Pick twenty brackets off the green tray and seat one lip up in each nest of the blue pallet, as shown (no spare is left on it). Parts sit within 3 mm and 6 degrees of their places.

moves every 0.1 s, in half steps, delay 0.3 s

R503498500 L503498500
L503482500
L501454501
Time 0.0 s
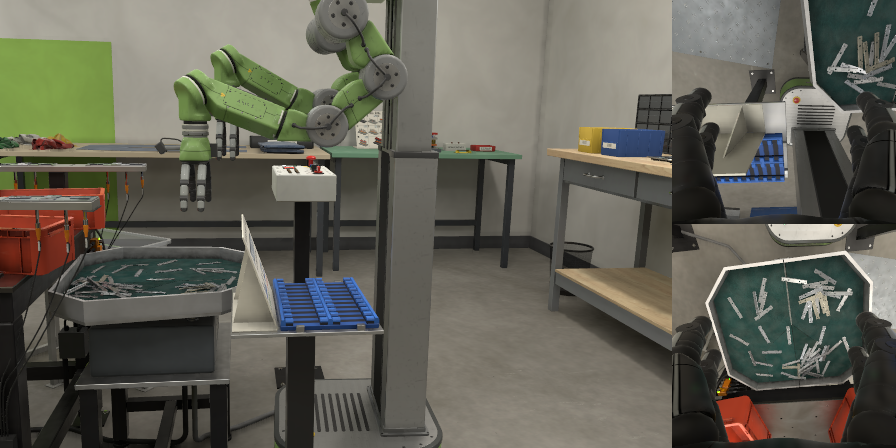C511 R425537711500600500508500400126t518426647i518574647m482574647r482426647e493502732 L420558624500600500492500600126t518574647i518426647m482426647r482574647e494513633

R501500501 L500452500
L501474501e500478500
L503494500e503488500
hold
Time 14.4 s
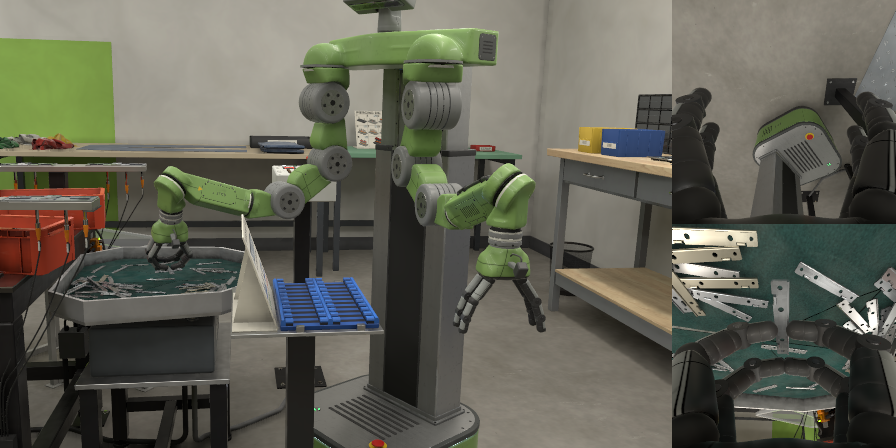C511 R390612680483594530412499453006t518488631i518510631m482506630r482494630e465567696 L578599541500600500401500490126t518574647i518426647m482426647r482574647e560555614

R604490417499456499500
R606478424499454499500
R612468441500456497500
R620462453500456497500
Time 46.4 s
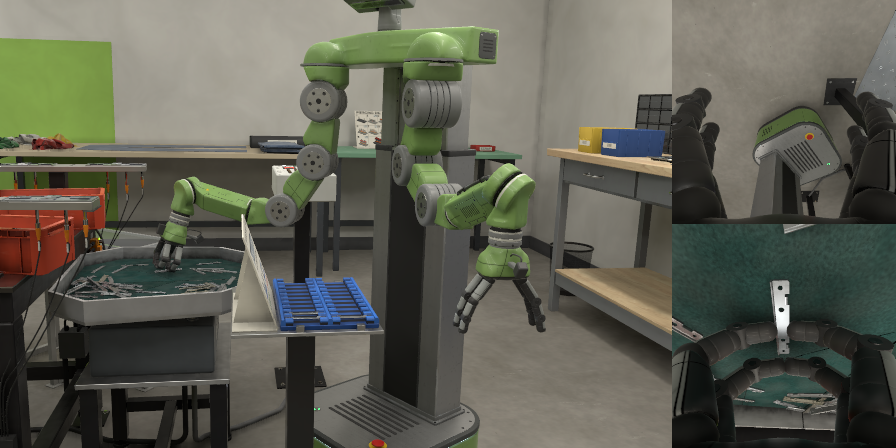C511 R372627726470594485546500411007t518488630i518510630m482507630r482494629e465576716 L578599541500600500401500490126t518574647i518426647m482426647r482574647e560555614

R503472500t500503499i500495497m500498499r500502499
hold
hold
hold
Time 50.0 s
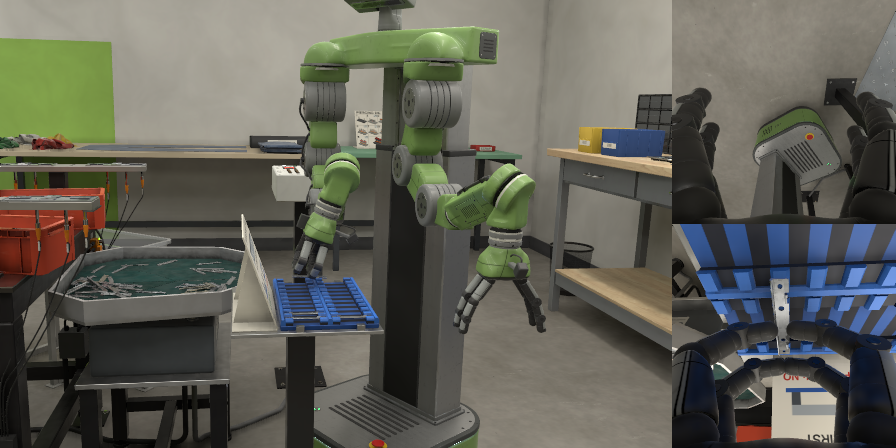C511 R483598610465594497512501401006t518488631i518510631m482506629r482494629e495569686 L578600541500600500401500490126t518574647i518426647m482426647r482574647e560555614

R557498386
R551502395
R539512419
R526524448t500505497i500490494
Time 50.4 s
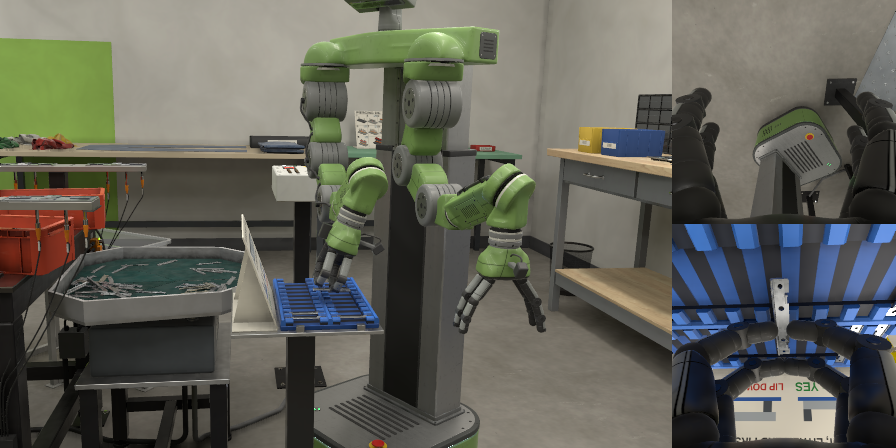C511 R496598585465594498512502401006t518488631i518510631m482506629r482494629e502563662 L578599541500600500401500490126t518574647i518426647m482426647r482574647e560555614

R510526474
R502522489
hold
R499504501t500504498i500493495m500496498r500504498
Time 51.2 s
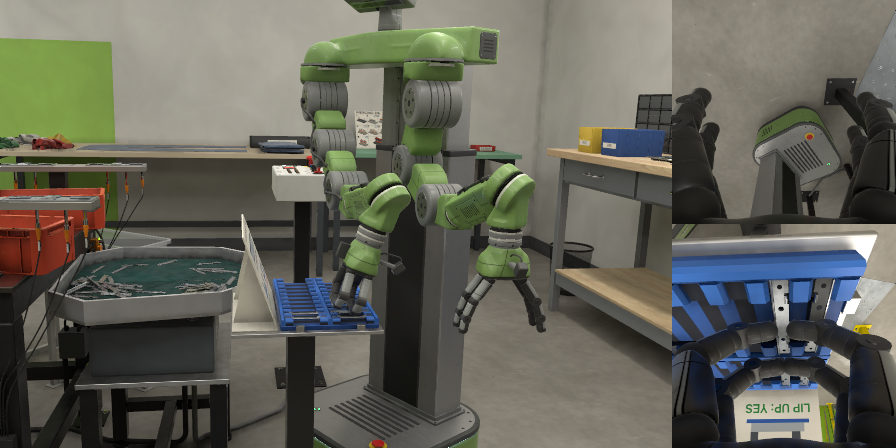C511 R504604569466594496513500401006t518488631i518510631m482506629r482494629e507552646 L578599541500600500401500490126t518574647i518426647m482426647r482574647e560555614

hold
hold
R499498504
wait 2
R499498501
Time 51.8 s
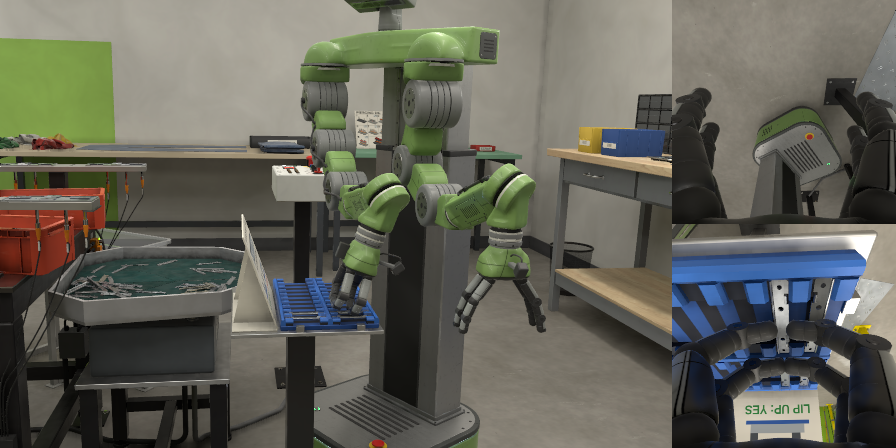C511 R504604569466594496513500401006t518488631i518510631m482506630r482494630e507553646 L578599541500600500401500490126t518574647i518426647m482426647r482574647e560555614

hold
hold
R500496503t500501499i500497498m500499499r500501499
Rt500500499i500500501m500499500r500501500
R500496503t500499500i500501500m500501500r500499500
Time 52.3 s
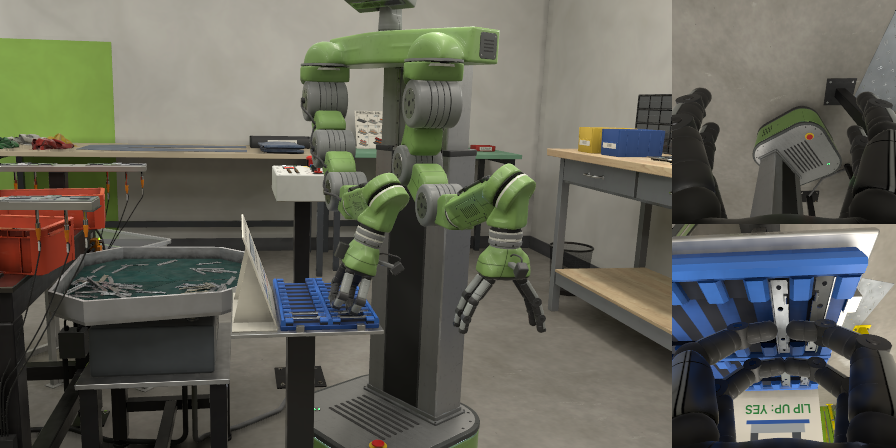C511 R504604569466594496513500401006t518488631i518510631m482506630r482494630e507553647 L578599541500600500401500490126t518574647i518426647m482426647r482574647e560555614

R500494503t500498500i500502500m500502500r500498500
Rt500496501i500504500m500505500r500495500
R499490504t500492500i500509500m500511500r500489500
R494478516t500494500i500509500m500511501r500489501
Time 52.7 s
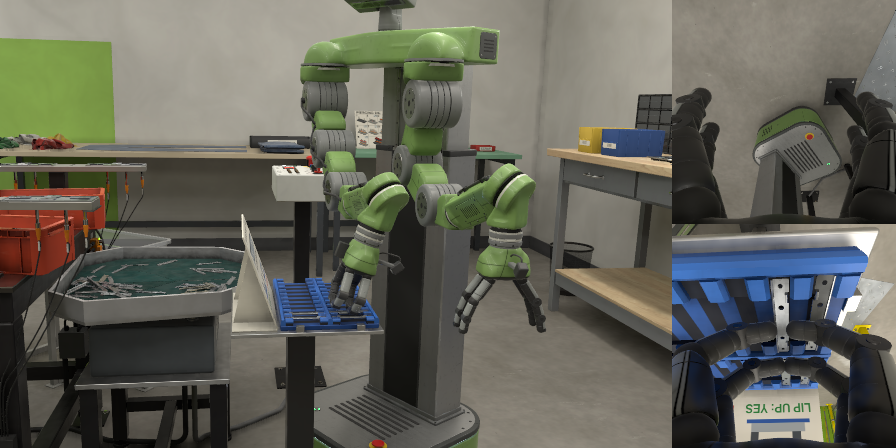C511 R504604569466594496513500401007t518487631i518510631m482507630r482493630e507553647 L578599541500600500401500490126t518574647i518426647m482426647r482574647e560555614

R484464535
R467470568
R450484598501500501500m500502500r500498500
R441496617
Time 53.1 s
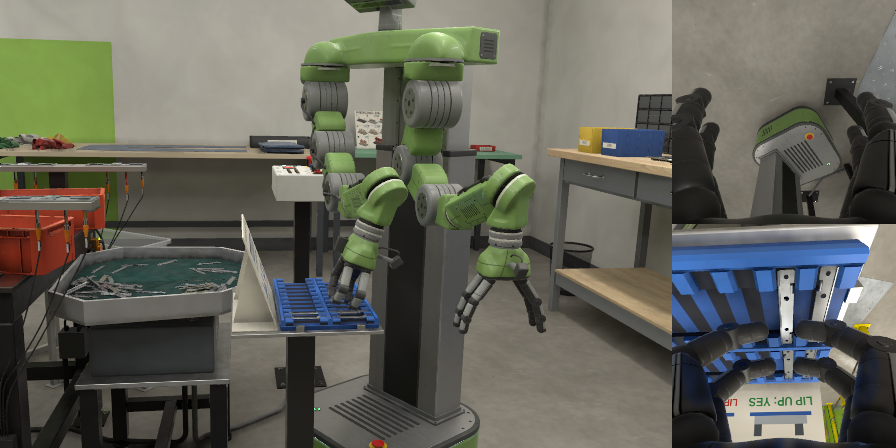C511 R503600571467594495513500401022t518480631i518518631m482517630r482483630e507554647 L578600541500600500401500490126t518574647i518426647m482426647r482574647e560555614

R439500621
R437502621
R437502621
R438500623
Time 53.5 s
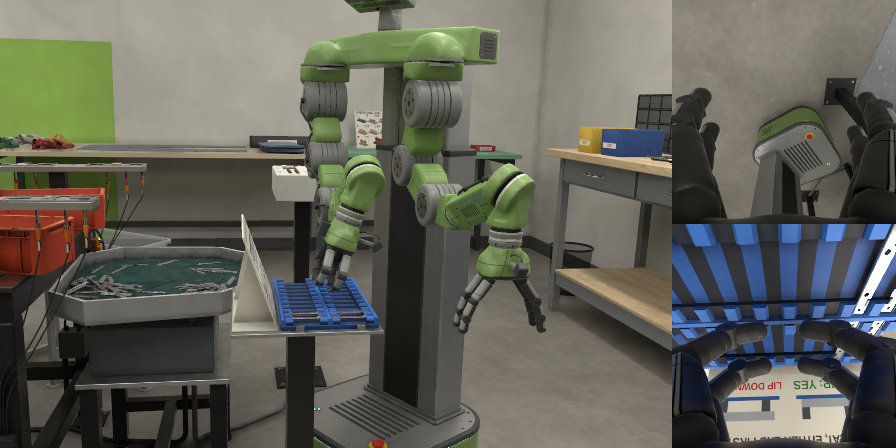C511 R491597594467594494514499401025t518479631i518520631m482520631r482480630e499567668 L578599541500600500401500490126t518574647i518426647m482426647r482574647e560555614

R438500623
R435502620
R429502614
R408506587503498503500
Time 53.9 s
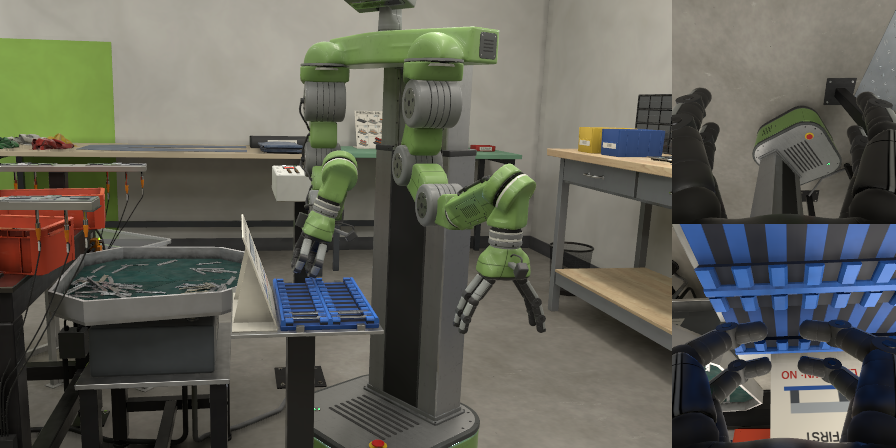C511 R478597619467594494514499401025t518480631i518520631m482520631r482480630e493570693 L578599541500600500401500490126t518574647i518426647m482426647r482574647e560555614

R387512554503496503500
R372512523501496501500
R364510505501496501500
R363510498501494501500
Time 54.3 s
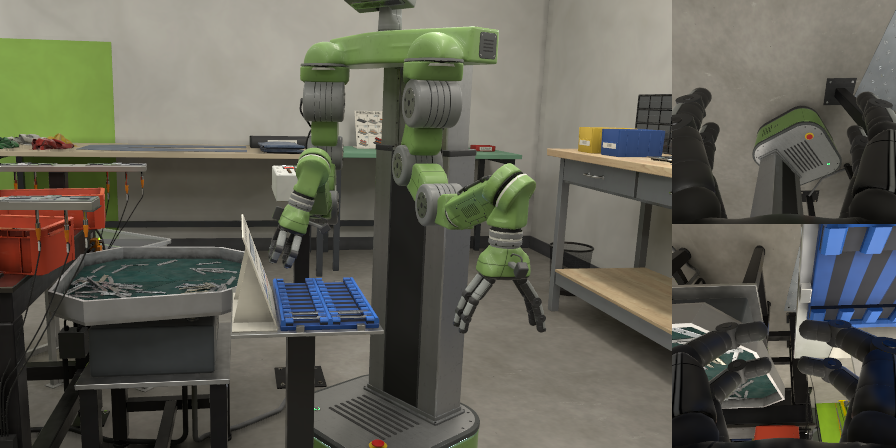C511 R463598637467594494515499401025t518480631i518520631m482520631r482480630e492573707 L578599541500600500401500490126t518574647i518426647m482426647r482574647e560555614

R364516497501492501500
R370530502500492503500
R374544512500494503500
R382552533499494504500
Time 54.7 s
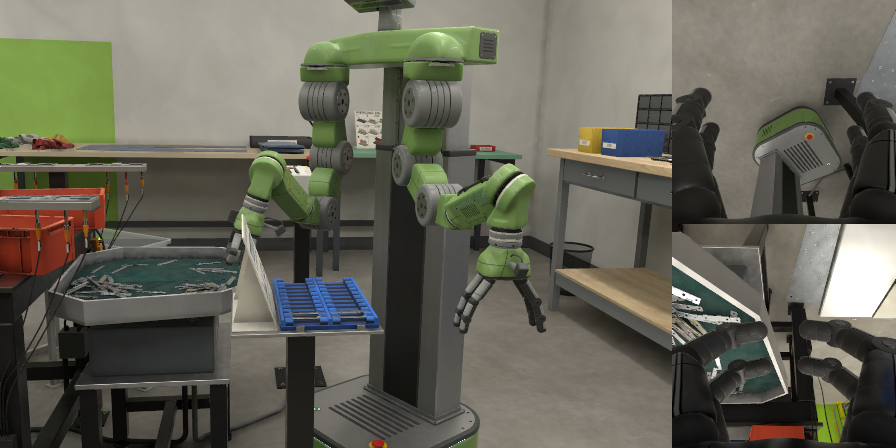C511 R436600638468594494519500402025t518480631i518520631m482520631r482480630e489576703 L578600541500600500401500490126t518574647i518426647m482426647r482574647e560555614

R389550555497492503500
R400532579499492501500
R409512598500492503500
R422502610500492503500
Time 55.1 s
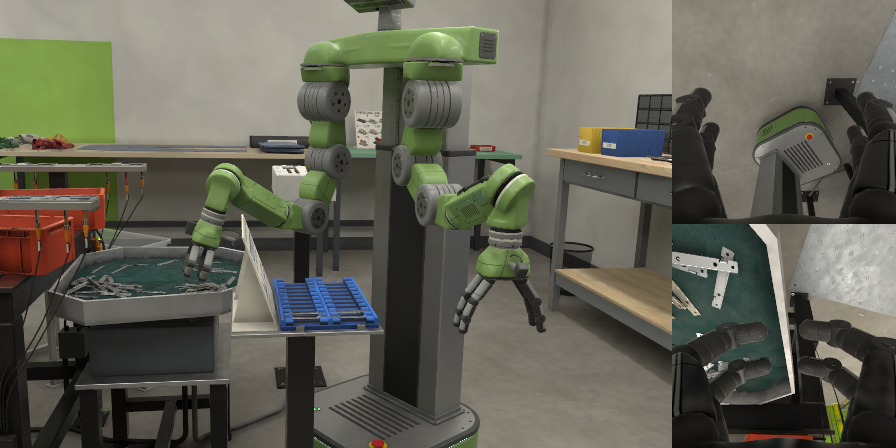C511 R410610642468594492524500403025t518480631i518520631m482520631r482480630e481578698 L578600541500600500401500490126t518574647i518426647m482426647r482574647e560555614

R432500620500492503500
R444498625500492503500
R455500630501492501500
R467500633501492501500
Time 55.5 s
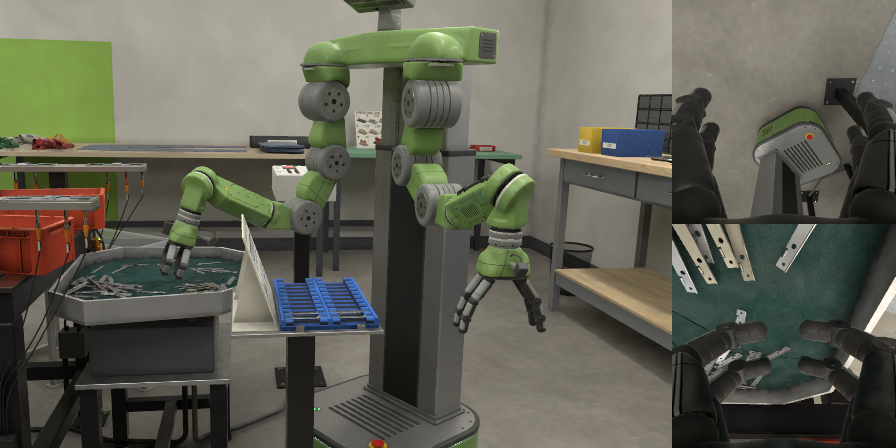C511 R390612665468594489531500405025t518480631i518520631m482520631r482480630e477578702 L578599541500600500401500490126t518574647i518426647m482426647r482574647e560555614

R477500634500494500500
R489500635500494500500
R501500637501494501500
R514500635503494500500
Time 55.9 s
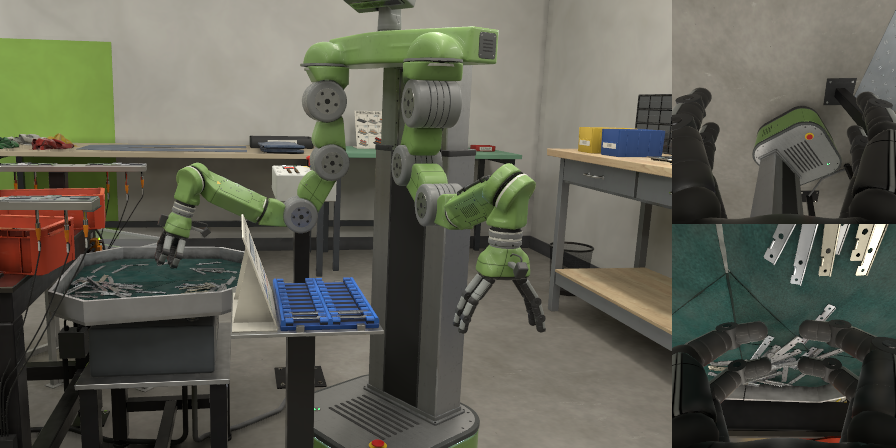C511 R383612689468594487536499407025t518480631i518520631m482520631r482480630e476578706 L578599541500600500401500490126t518574647i518426647m482426647r482574647e560555614

R523500634503494500500
R535506630503494500500
R544512626503494500500
R548522619501496499500
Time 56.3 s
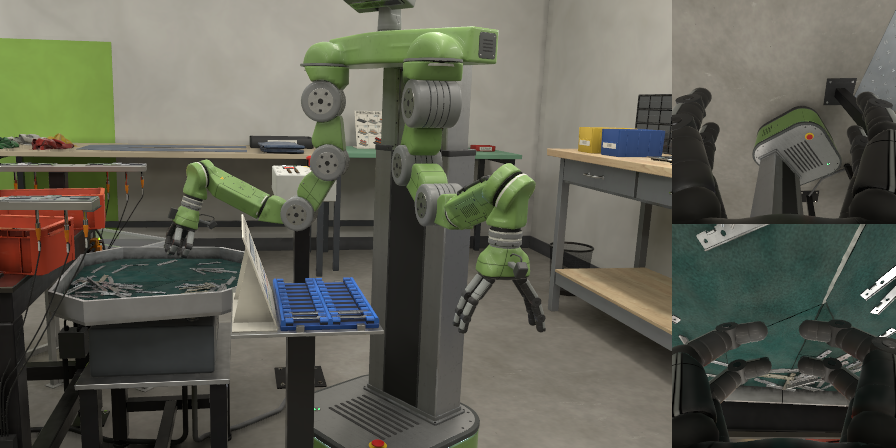C511 R385612721469594485541499409025t518480631i518520631m482520631r482480630e476578713 L578599541500600500401500490126t518574647i518426647m482426647r482574647e560555614

R546530606501496499500
R535536577
R521534544
R509522519
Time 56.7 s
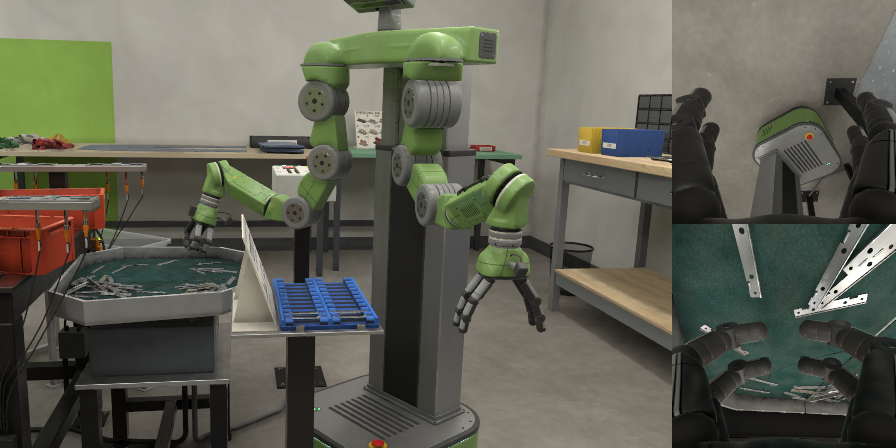C511 R393616743469594484544499410025t518480631i518520631m482520631r482480630e478577717 L578599541500600500401500490126t518574647i518426647m482426647r482574647e560555614

hold
hold
R501500499
R500502500t500504500i500497500m500497500r500503500
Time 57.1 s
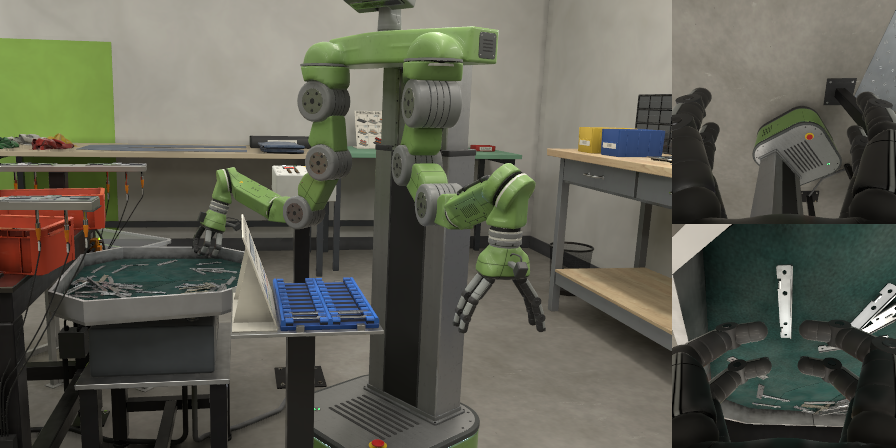C511 R397621751470594484545500411025t518480631i518520631m482520631r482480630e479578719 L578599541500600500401500490126t518574647i518426647m482426647r482574647e560555614

R500516500t500506500i500494500m500495500r500505500
R500530500
R500528500t500504500i500494500m500495500r500505500
R501518501t500503500i500494500m500495500r500505500
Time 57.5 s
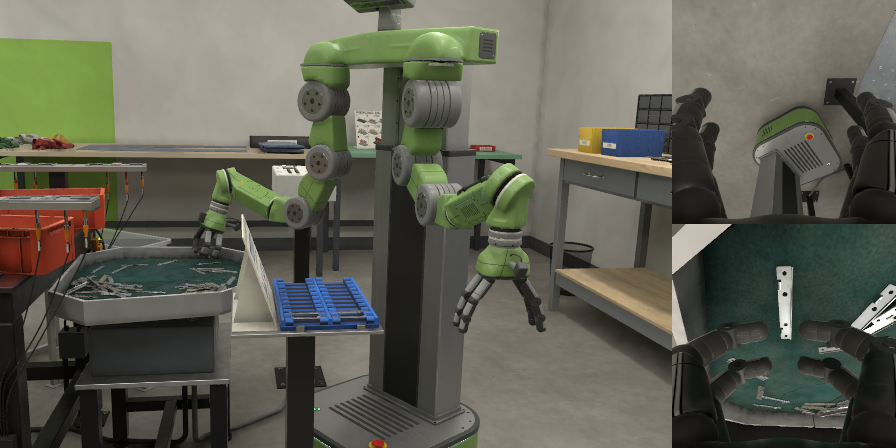C511 R397622751470594485545500411022t518481631i518519631m482519631r482481630e479578718 L578599541500600500401500490126t518574647i518426647m482426647r482574647e560555614

Ri500494500m500495500r500505500
R503504500t500503500i500500499m500495500r500505500
Rt500503500i500502500m500495500r500505500
Rt500499500m500495500r500505500
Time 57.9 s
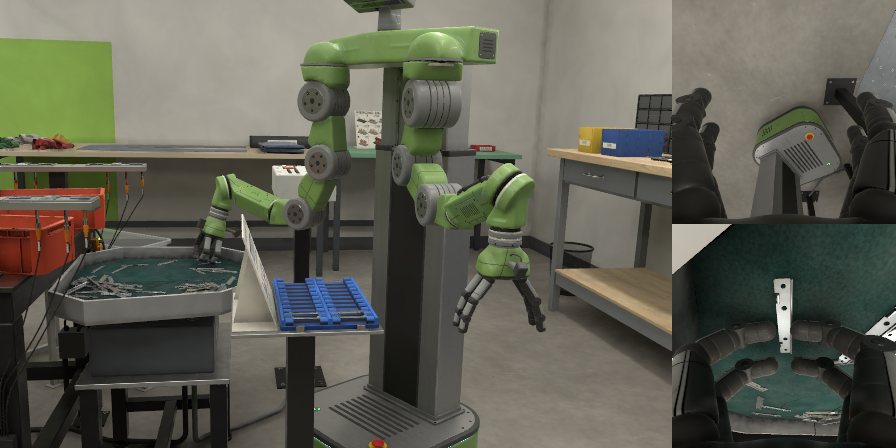C511 R397627751470594485545500411009t518487631i518512631m482513631r482487631e479579718 L578599541500600500401500490126t518574647i518426647m482426647r482574647e560555614

Rm500495500r500505500
Rt500500499i500498500m500499499r500501499
Rt500503499i500495498m500496497r500504497
Rt500506498i500492497m500493495r500507495
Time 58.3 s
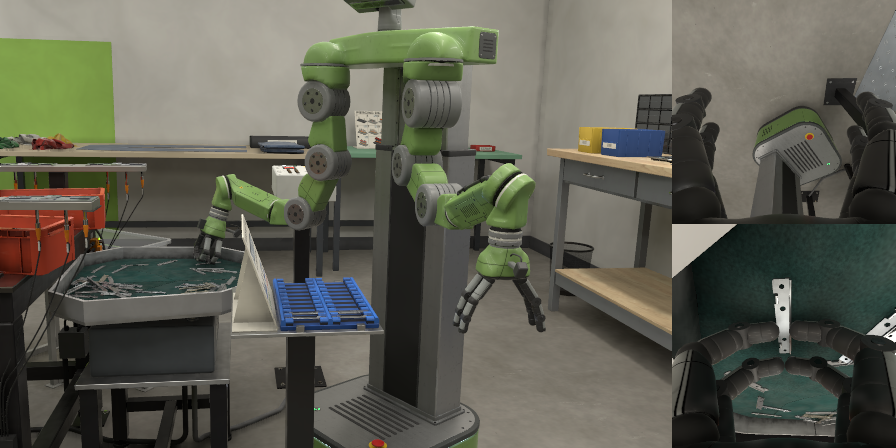C511 R397627751470594485545500411008t518488630i518512630m482507631r482493631e479579718 L578599541500600500401500490126t518574647i518426647m482426647r482574647e560555614

R500496500
R500486500i500492496
R500472500i500492496
R501462501t500503498i500495498m500497499r500503499
R501472501i500496498m500498499r500502499
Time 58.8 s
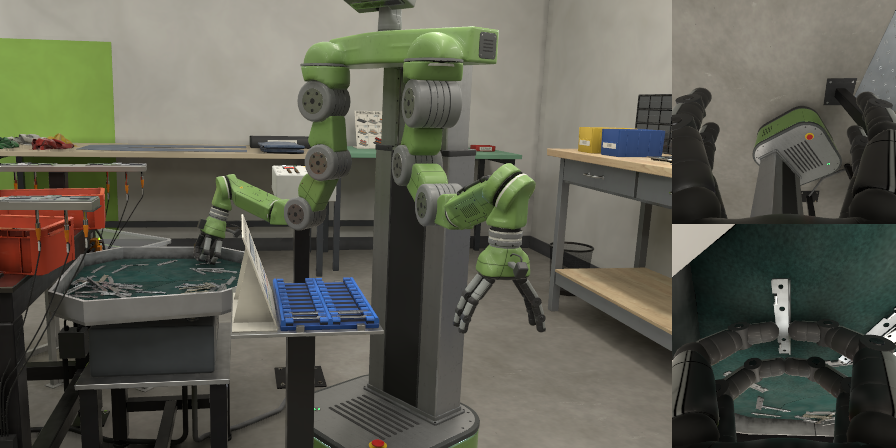C511 R397627751470594485545500411006t518489630i518511630m482506630r482494629e479579718 L578599541500600500401500490126t518574647i518426647m482426647r482574647e560555614

hold
hold
hold
hold
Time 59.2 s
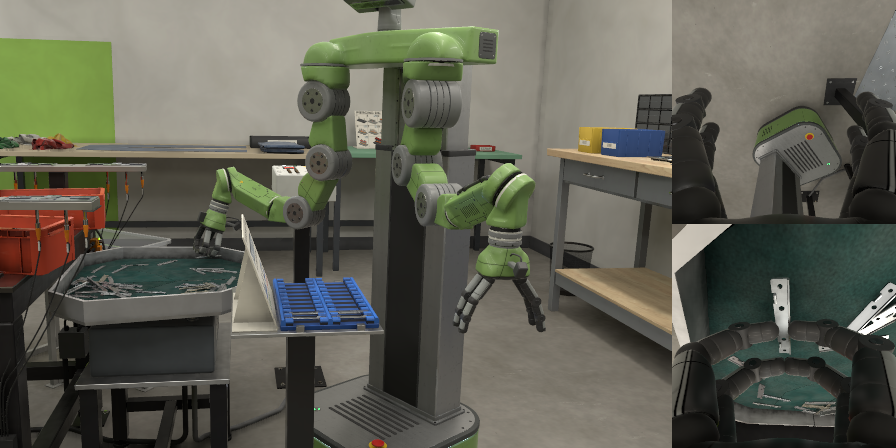C511 R397621751469594485545500411006t518489631i518511630m482506630r482494630e479578718 L578599541500600500401500490126t518574647i518426647m482426647r482574647e560555614

hold
R503500497
hold
hold
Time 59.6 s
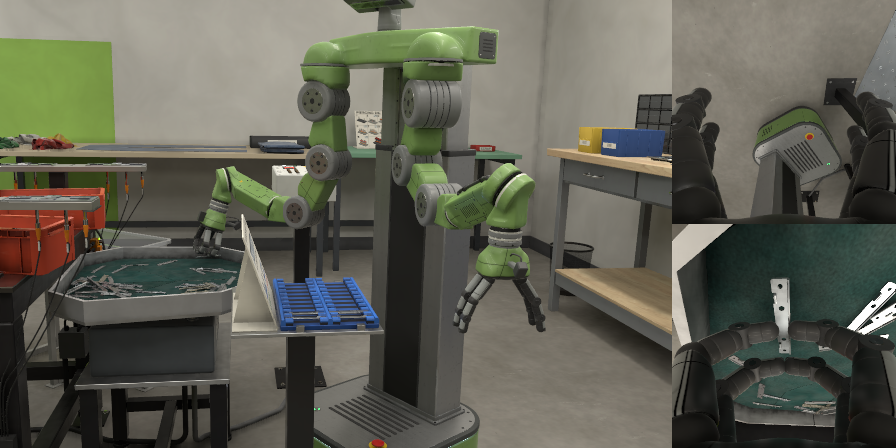C511 R397621751470594485545500411006t518489631i518511630m482507630r482494630e478578719 L578599541500600500401500490126t518574647i518426647m482426647r482574647e560555614

hold
R494484486
R483468465
R468462432500502500500
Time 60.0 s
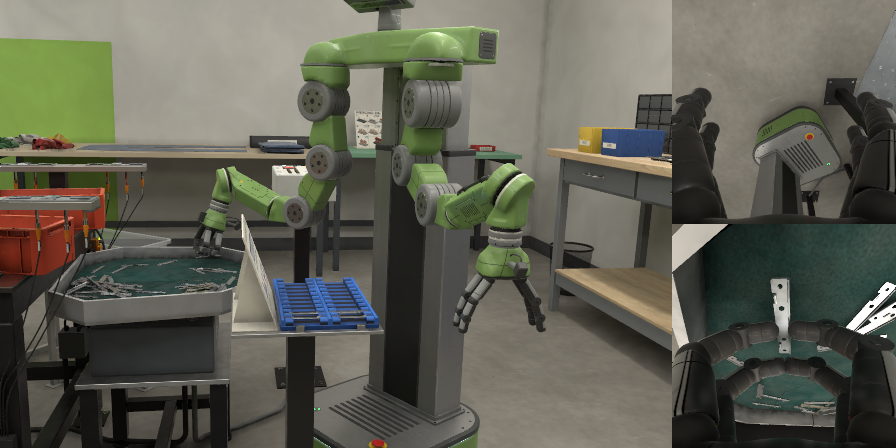C511 R397621751470594485545500411006t518489631i518511630m482507630r482494630e479578718 L578599541500600500401500490126t518574647i518426647m482426647r482574647e560555614

R455468404500504500500
R452478384499506501500
R456486377499506501500t500504498m500496498r500503498
R464492371499506501500i500495498r500504498
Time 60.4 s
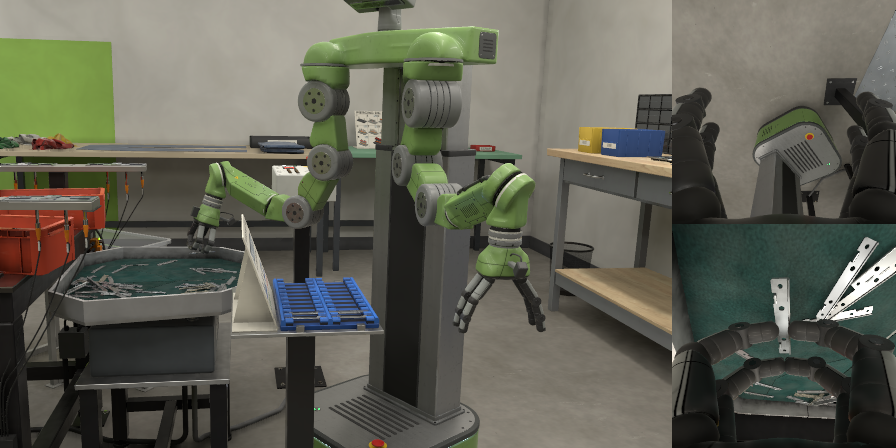C511 R393615740470594485544500410006t518489631i518511630m482506630r482494630e478577717 L578599542500600500401500490126t518574647i518426647m482426647r482574647e560555614

R474496367499508501500t500505497i500494497m500495497r500505497
R488498366497508500500i500493497m500494497r500506497
R498498367497508500500t500506496i500492496m500493496r500507496
R509500367499508501500
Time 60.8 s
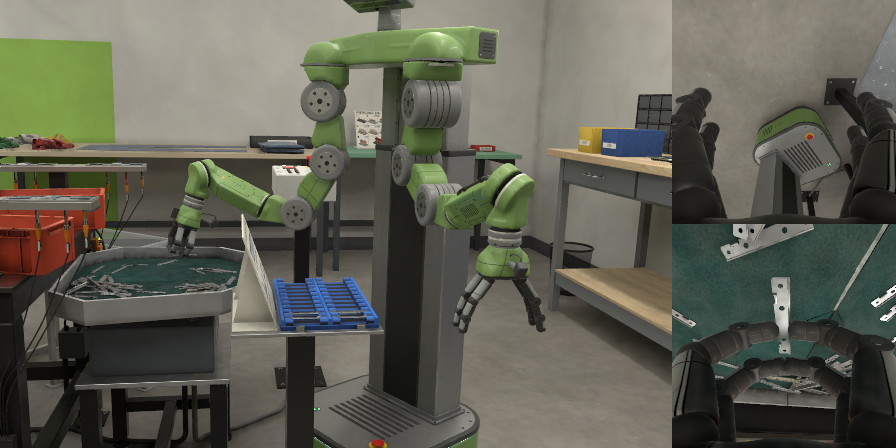C511 R384613714469594487540501408006t518489631i518511630m482506630r482494630e476577713 L578599541500600500401500490126t518574647i518426647m482426647r482574647e560555614

R521500366499508501500
R535498369497508500500
R545498372497508500500
R556498378497508500500
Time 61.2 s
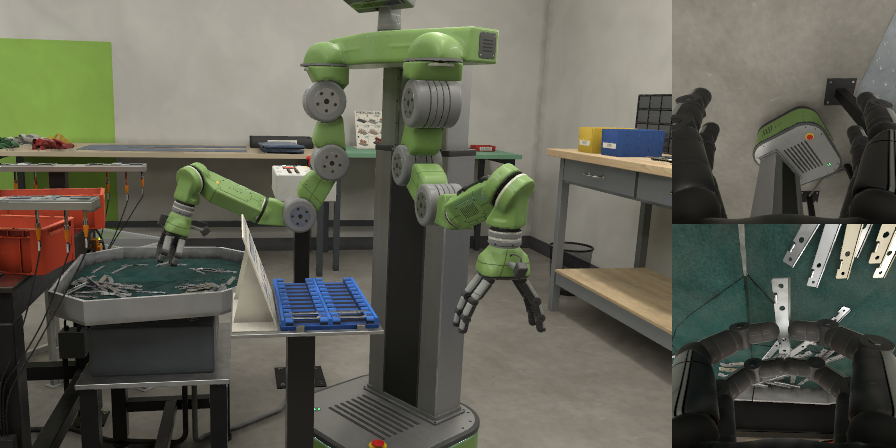C511 R384613686468594490534501406006t518489631i518511631m482506630r482494630e475578707 L578599541500600500401500490126t518574647i518426647m482426647r482574647e560555614

R566498384497506500500
R580496394497506500500
R590492403499508499500
R600472424499508499500
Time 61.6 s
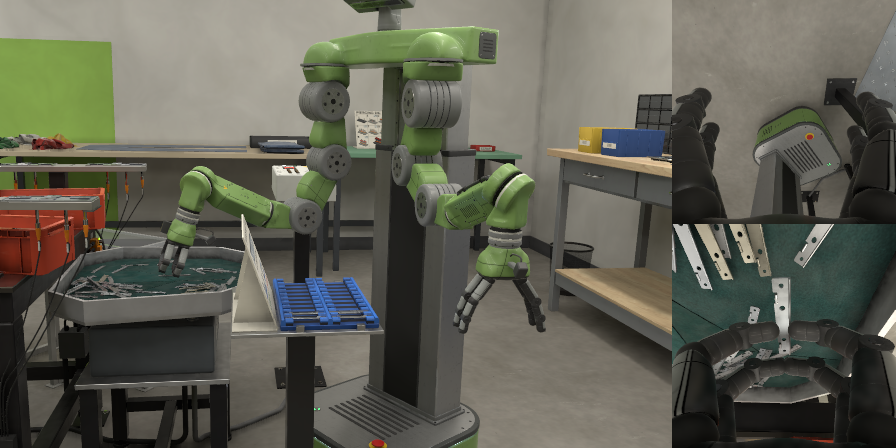C511 R395612657467594491527501404006t518489631i518511631m482506630r482494630e478578701 L578599541500600500401500490126t518574647i518426647m482426647r482574647e560555614

R608454445499508499500
R616448472499506499500
R623452491499506499500
R629466502499506499500
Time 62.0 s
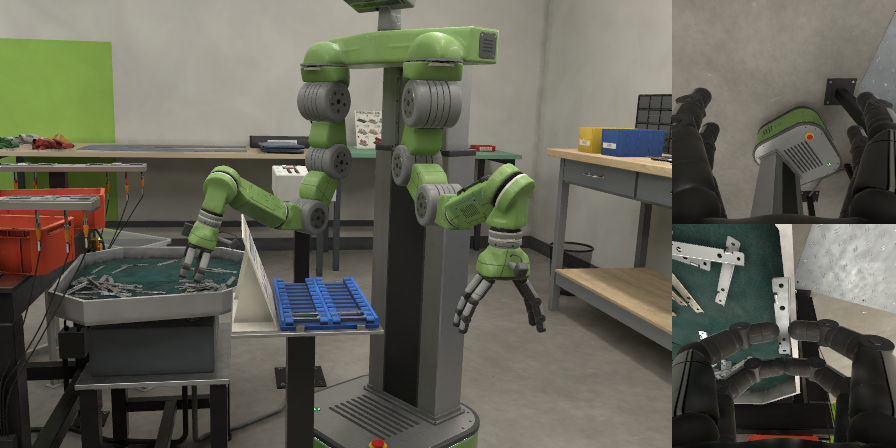C511 R413609641466594493522501402006t518489631i518511631m482506630r482494630e481578699 L578599541500600500401500490126t518574647i518426647m482426647r482574647e560555614

R632480505500508497500
R635490505500508497500
R633494501500506497500
R625492480501504499500
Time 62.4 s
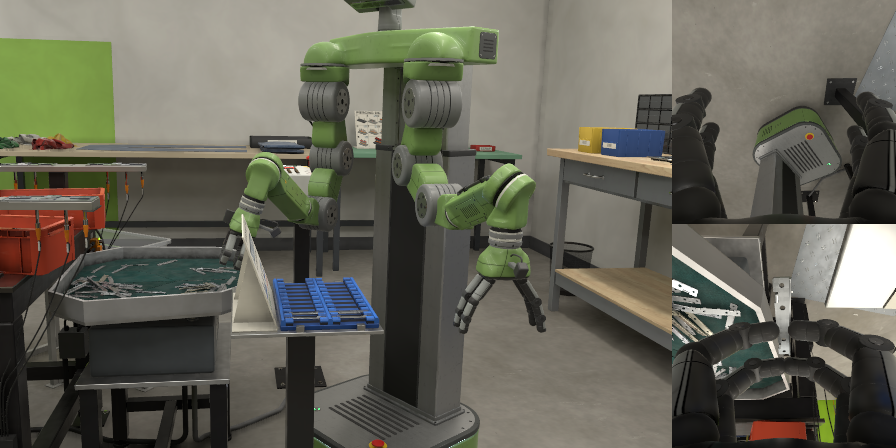C511 R443599638465594494516500401006t518489631i518511631m482506630r482494630e490576705 L578599541500600500401500490126t518574647i518426647m482426647r482574647e560555614

R616490452503504497500
R592492416
R562498392500502497500
R539498375
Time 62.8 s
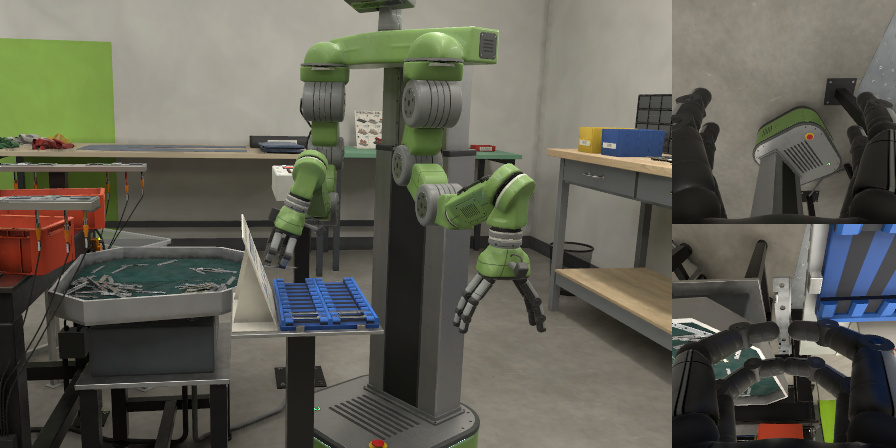C511 R466598635465593495513500401006t518489631i518511631m482506630r482494630e492574708 L578599541500600500401500490126t518574647i518426647m482426647r482574647e560555614

R526498369
R519496368
R516496368
R511498371
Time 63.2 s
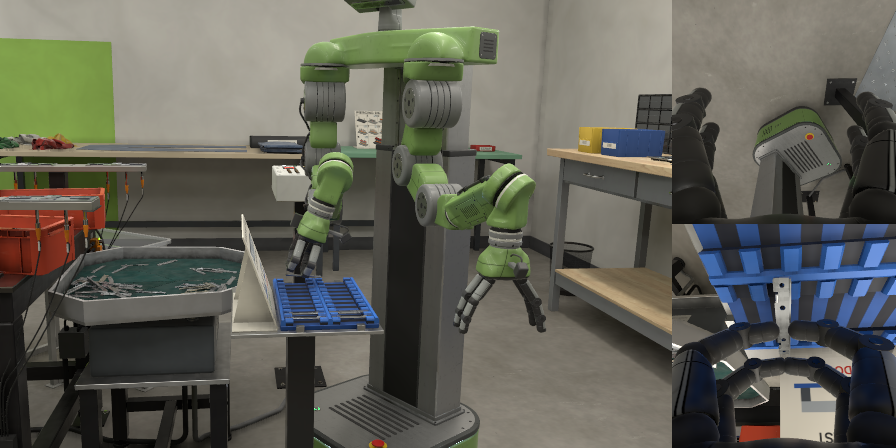C511 R479598612465594497511501401006t518489631i518511631m482506630r482494630e494570688 L578599541500600500401500490126t518574647i518426647m482426647r482574647e560555614

R501502381
R492514411
R488524442
R489526474
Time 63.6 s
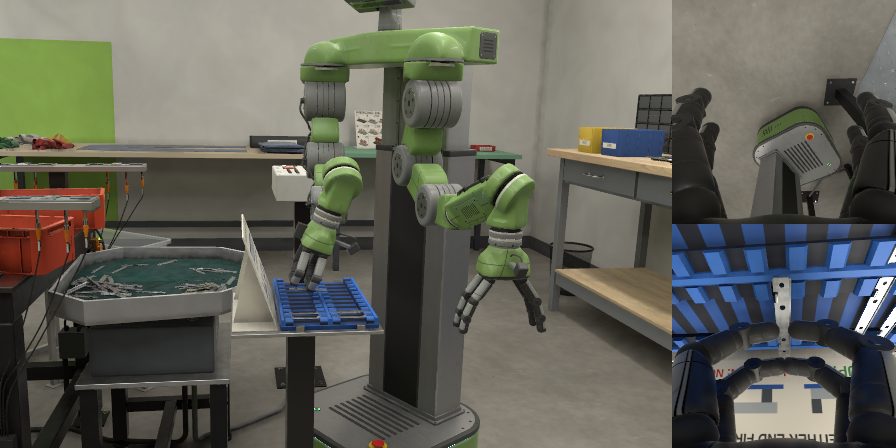C511 R482598584465594498511502401006t518489631i518511631m482506630r482494630e496564662 L578599541500600500401500490126t518574647i518426647m482426647r482574647e560555614

R493520490
R496512499
Rt500504497i500494498m500496498r500504498
Ri500495498r500503498
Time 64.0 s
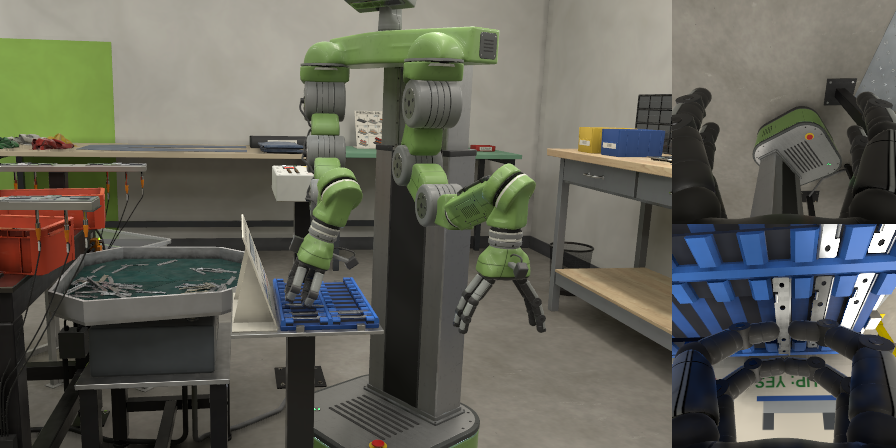C511 R480603573466594497511501401006t518489631i518511631m482506630r482494630e496558651 L578599541500600500401500490126t518574647i518426647m482426647r482574647e560555614

Ri500494498r500504498
Ri500496498
Rt500501499i500498499m500499499r500502499
R499498501t500499500i500501500m500501500r500499500
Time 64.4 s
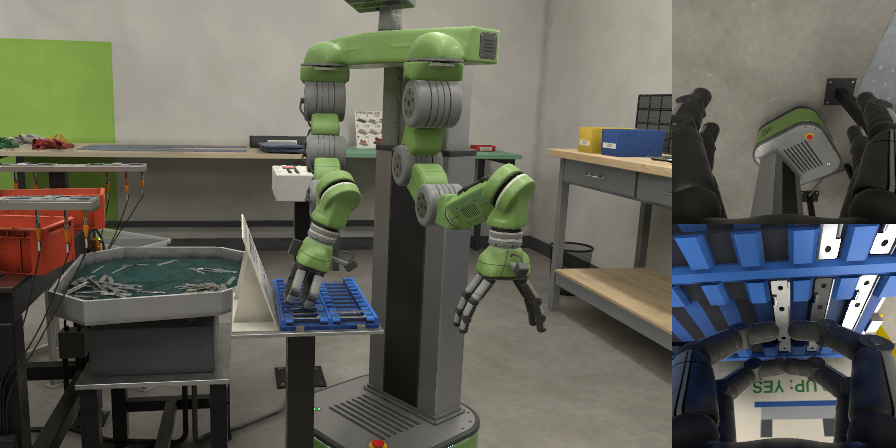C511 R480604573466594496511500401006t518489631i518511631m482506630r482494630e496559651 L578599541500600500401500490126t518574647i518426647m482426647r482574647e560555614

R499496501i500502500m500501500
R499494501t500498500i500503500m500502500r500498500
R500494503t500494500i500506500m500508500r500492500
R500490506t500491500i500509500m500512500r500488500
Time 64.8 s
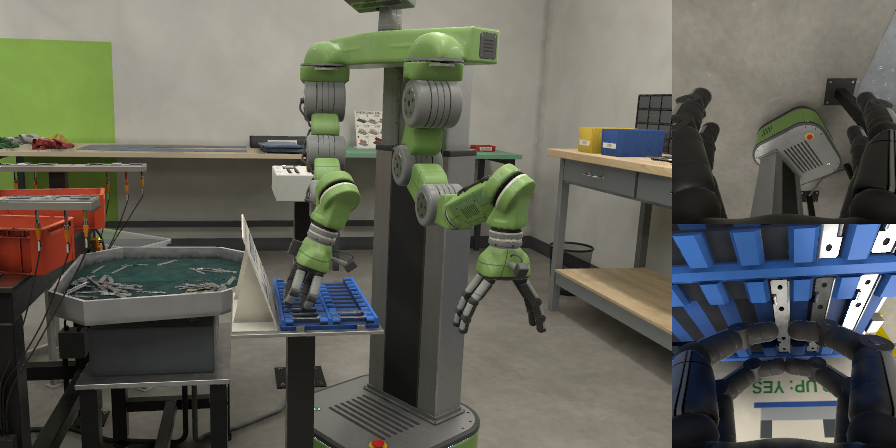C511 R480604573466594496511500401007t518488631i518512630m482507630r482493630e496559651 L578600541500600500401500490126t518574647i518426647m482426647r482574647e560555614

R505478518t500494500i500506500
R508466538
R507470575r500497501
R504484610
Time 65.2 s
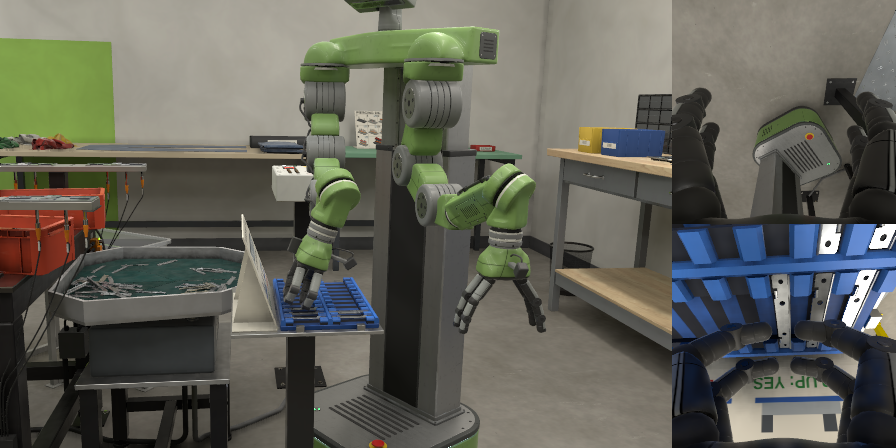C511 R480602574466594496511500401021t518481631i518518631m482515630r482485630e496559651 L578599541500600500401500490126t518574647i518426647m482426647r482574647e560555614

R496494630
R487498635
R480502637
R477502637
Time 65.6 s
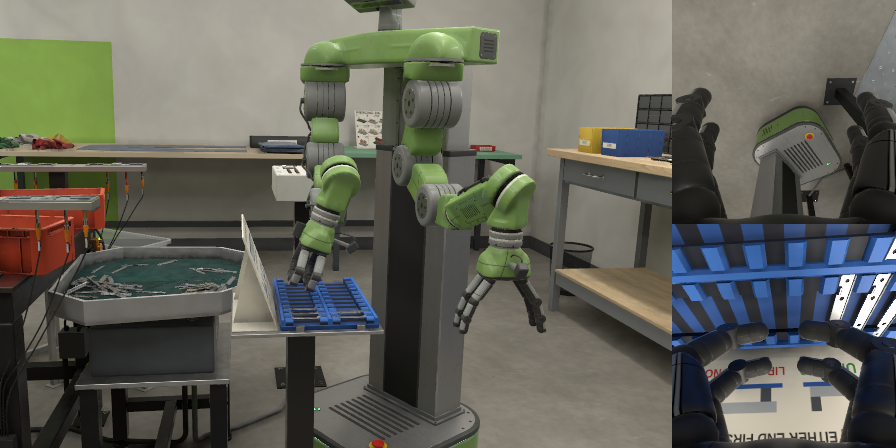C511 R481597591466594495512499401023t518480631i518520631m482520630r482480631e496565663 L578600541500600500401500490126t518574647i518426647m482426647r482574647e560555614

R467502633
R451502626e486494621 Le500502500
R423506600503498500500
R398510572503494500500
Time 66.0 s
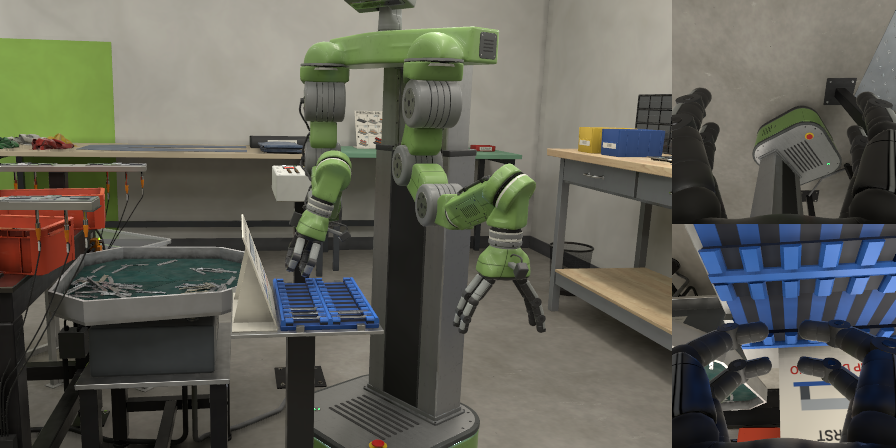C511 R477597619466594495512499401023t518480631i518520631m482520630r482480631e493571689 L578600541500600500401500490126t518574647i518426647m482426647r482574647e560555614

R378512537503490503500
R365508511503486503500
R361506497501484501500
R364510494501482501500
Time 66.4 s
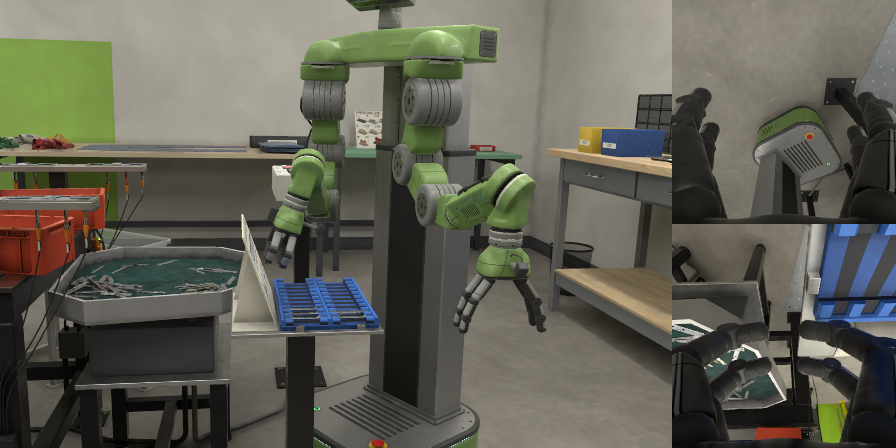C511 R460598638467594494515499401023t518480631i518520631m482520630r482480631e492572709 L578599541500600500401500490126t518574647i518426647m482426647r482574647e560555614

R365524495500482503500
R370540502499480504500
R375550520497480503500
R384552543499480501500
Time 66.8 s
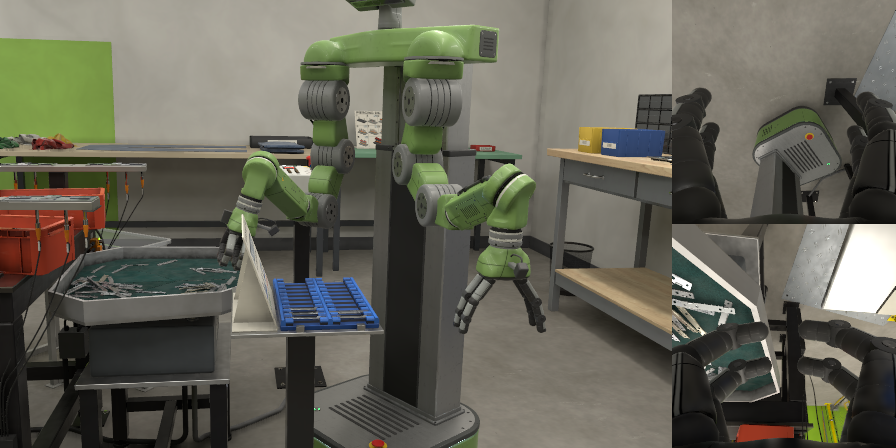C511 R432601637468594491527500404023t518480631i518520631m482520630r482480631e488575703 L578600541500600500401500490126t518574647i518426647m482426647r482574647e560555614

R394538570499480501500
R406518593497478503500
R419506611499476504500
R431500621500476503500
